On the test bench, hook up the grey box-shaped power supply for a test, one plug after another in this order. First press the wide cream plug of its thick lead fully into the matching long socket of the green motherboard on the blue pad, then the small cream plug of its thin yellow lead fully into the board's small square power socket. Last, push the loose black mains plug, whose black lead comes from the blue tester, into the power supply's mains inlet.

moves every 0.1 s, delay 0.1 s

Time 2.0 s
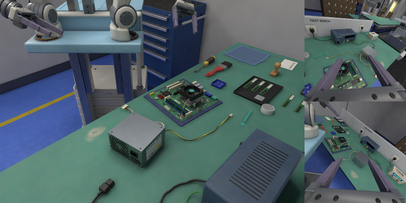C537 R415570441588544481494470405080e373490504 L535579477499545411407467484080e491494517

hold
L499501498500501500500
L499503495500504499497
L496507489501508499500
L494511483501514498497
L491514478501518498500
L490517475501521497500
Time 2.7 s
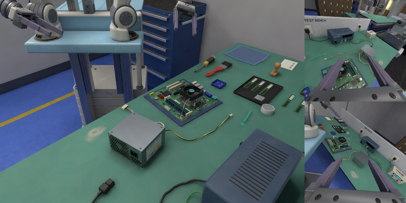C537 R415570441588544481494470405080e373490504 L534581474493546411406468491074e494495516

L488519474501523497500
L487520474500523497495
L485520475500523497500
L484520476500523497497
L483520477500523497500
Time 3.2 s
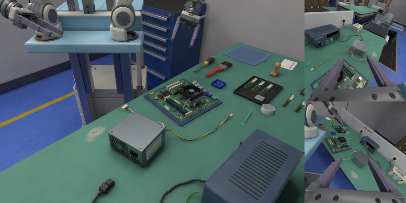C537 R415570441588544481494470405080e373490504 L529589463467547418407472521069e506500511

L483521478499523497500
L482521479498523497500
L480521480498523497495
L479521482498523497500
L479521483498523498497
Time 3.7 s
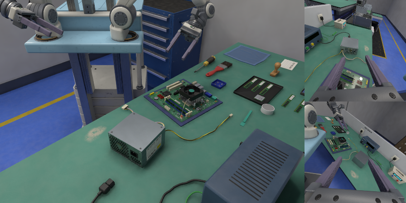C537 R415570441588544481494470405080e373490504 L522598453444548433418476552061e516507501

L478522484498523498500
L478522485498523498500
L477522486498523498500
L477522488497523499495
L476523489497523499500
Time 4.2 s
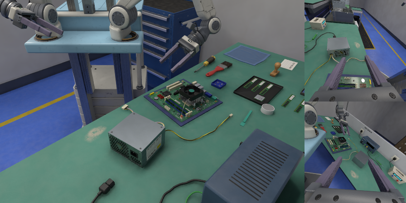C537 R415570441588544481494470405080e373490504 L513607446426549454439480577058e522514489

L476523490497523499497
L475522491497523499500
L475522493497523500500
L475523494496523500500
L475523496496523501496
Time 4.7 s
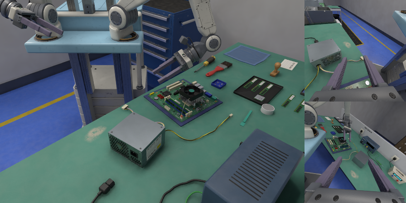C537 R415570441588544481494470405080e373490504 L502616442415548479469484594050e524523475

L475523497496523501500
L475523498497523501500
L475523499497523501500
L474523501496523502500
L475523502496523502500
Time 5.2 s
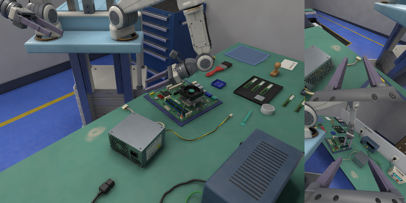C537 R415570441588544481494470405080e373490504 L492626441412546507502489599046e521533460

L475524504496523503500
L476524504497523503500
L476524506497523503500
L476525507497522503500
L475526509497521503500
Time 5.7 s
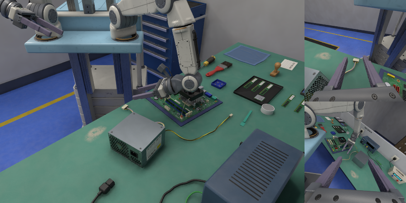C537 R415570441588544481494470405080e373490504 L481636442417544534535495593046e514543447

L476528510497517503500
L477528511498512502500
L481525510499507501500
L487519508
L492512505
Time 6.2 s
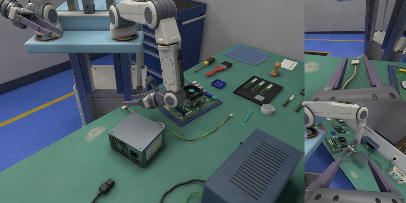C537 R415570441588544481494470405080e373490504 L471648446425542551556500583046e506553438

hold
hold
hold
hold
L499502500
L498505500
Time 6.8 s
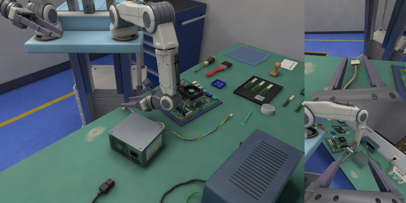C537 R415570441588544481494470405080e373490504 L469651447425542551557500582046e505555437

L497510501
L496514501
L496515501
L497514501
L499510501
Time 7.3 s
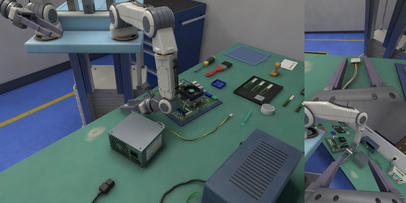C537 R415570441588544481494470405080e373490504 L468655448425542551557500582046e505558436

L500506501
L500503500
hold
hold
L500500500500500500460
L500500500500500500460
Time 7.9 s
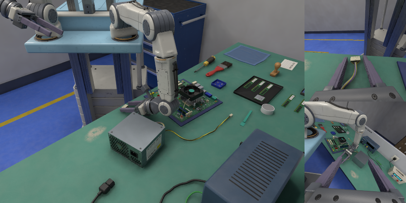C537 R415570441588544481494470405080e373490504 L468657448425542551557500582046e505561435

L500500500500500500466
hold
L500497500
L500491500
L500485500
L500482501
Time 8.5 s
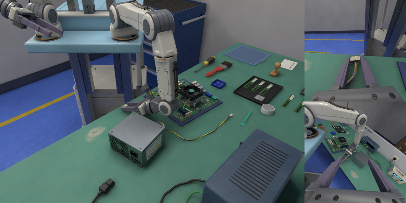C537 R415570441588544481494470405080e373490504 L468657448425542551557500582029e505560435

L500484501
hold
hold
hold
hold
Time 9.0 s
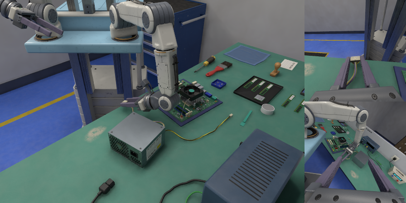C537 R415570441588544481494470405080e373490504 L468651448425542551557500582029e504555436

L501499499498501500500
L503498499496503500500
L507497499492507500500
L511496499489511501500
L515496498486514501500
L517496498484516501500
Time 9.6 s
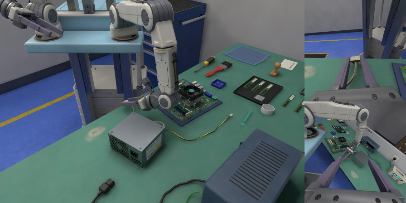C537 R415570441588544481494470405080e373490504 L470651447428546553562506579029e504552437

L517497498483516500500
L517497499483516500500
L517497499483516500500
L517497498483517501500
L517497498483517501500
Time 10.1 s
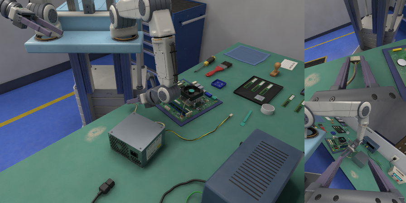C537 R415570441588544481494470405080e373490504 L477649447441558555577523559029e502545438

L517498498483517501500
L518498498483516500500
L518498498483516500500
L518498498483516500500
L517498498483516501500
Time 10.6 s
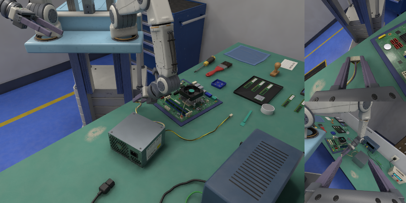C537 R415570441588544481494470405080e373490504 L484648446453571552588535531029e500536441

L517498498483516501500
L518498498483516501500
L518498498483516500500
L518498498483516500500
L517498498483516500500
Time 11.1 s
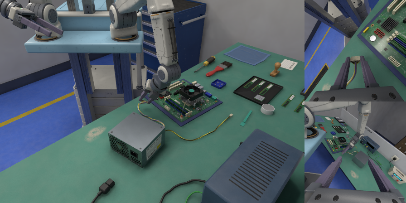C537 R415570441588544481494470405080e373490504 L491648446463583543592540501029e500529446

L517498498483516500500
L517499498484516501500
L518499498483516501500
L518499498483516501500
L518499499483516500500
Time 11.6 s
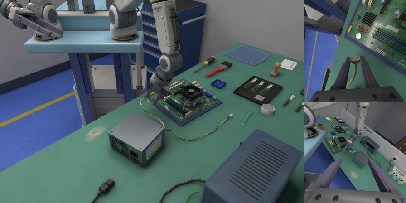C537 R415570441588544481494470405080e373490504 L499647445471591529588537470029e501522452

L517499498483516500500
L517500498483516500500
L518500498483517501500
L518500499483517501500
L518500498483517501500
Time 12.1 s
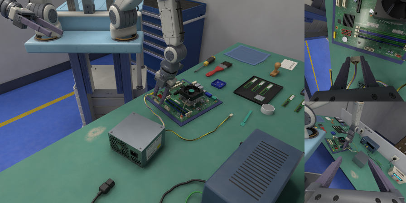C537 R415570441588544481494470405080e373490504 L506647444476596512577526442029e504518459

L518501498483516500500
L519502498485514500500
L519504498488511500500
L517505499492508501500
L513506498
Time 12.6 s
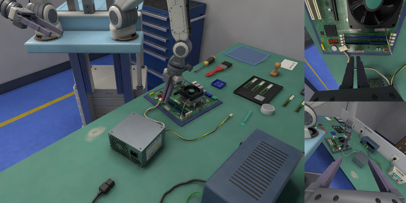C537 R415570441588544481494470405080e373490504 L514648443476597495562511423000e511517465

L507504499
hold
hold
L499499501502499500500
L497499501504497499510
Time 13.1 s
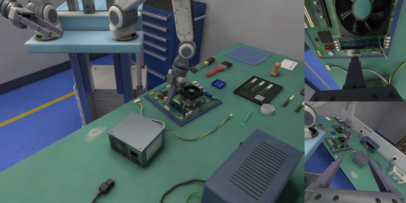C537 R415570441588544481494470405080e373490504 L517649443475596492559509420000e514519466

L494498502508493498507
L490498504512489497500
L487498505515487497505
L486497506517486497509
L486497505518485496500
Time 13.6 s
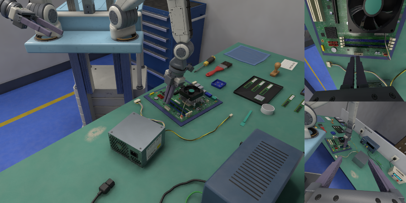C537 R415570441588544481494470405080e373490504 L514649444478597501568517428007e510518463

L486497506518484496504
L486498506519484496500
L487498506518484496504
L487497506518485496500
L486497506518485496504
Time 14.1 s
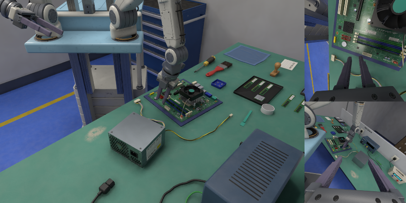C537 R415570441588544481494470405080e373490504 L508648446480595522582529451021e504520456

L485498506518485496500
L485498506518484496504
L486498506518484496500
L486498506518484497505
L486499506518485497500
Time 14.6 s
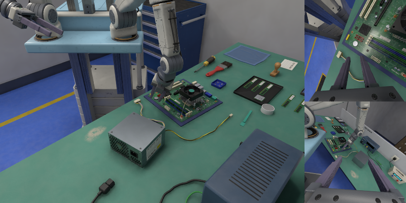C537 R415570441588544481494470405080e373490504 L502646449478588542592533478029e500524450

L485499506518485497504
L485499507518485496500
L486499506518485496504
L486499506518485496500
L486499506518485497500
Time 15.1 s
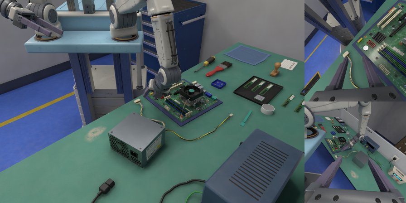C537 R415570441588544481494470405080e373490504 L496646451471576558595530508042e500532444

L485500507518485497500
L486500507518485497500
L486501507518485496500
L486502506518484496503
L486503507518484496500
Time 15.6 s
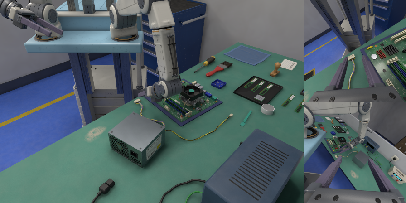C537 R415570441588544481494470405080e373490504 L490646454460561569591520535042e501541439

L486504507518485497500
L486506508516486497500
L486508508514488497500
L489509507510491498500
L492508505506495499500
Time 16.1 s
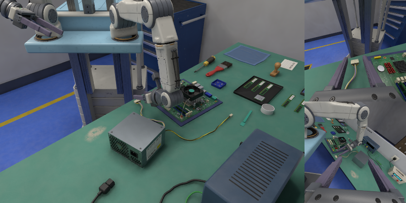C537 R415570441588544481494470405080e373490504 L484648457448546572582504557045e504552437

L495506503
hold
hold
hold
hold
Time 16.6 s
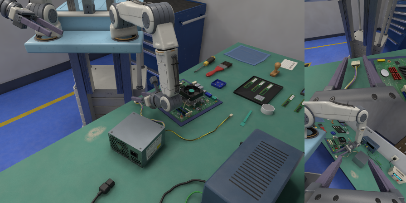C537 R415570441588544481494470405080e373490504 L482650458445542572580500560045e505555436

L500502501
L499505501
L498511502501499500500
L498515502
L498516502
L499514502
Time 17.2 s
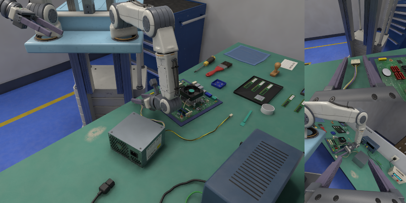C537 R415570441588544481494470405080e373490504 L482654459445542572579500561045e505558436

L499510501
L500507500
hold
hold
hold
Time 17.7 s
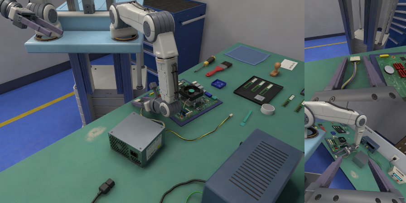C537 R415570441588544481494470405080e373490504 L481657459444542572579500561045e505562435

L500500500500500500460
L500500500500500500460
L500500500500500500470
hold
L500499500
L500494501
L500488501
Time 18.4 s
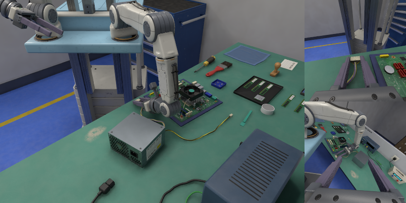C537 R415570441588544481494470405080e373490504 L481657459444542572579500561029e505562435

L500483500
L500482500
L500487500
hold
hold
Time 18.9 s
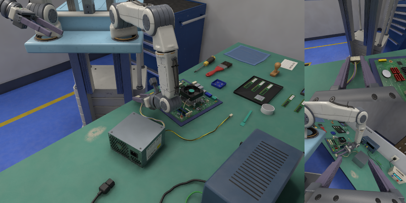C537 R415570441588544481494470405080e373490504 L481652459444542572579500561029e505556436

hold
L501499499498501500500
L502498499496503501500
L506497497491507502500
L509496496488511502500
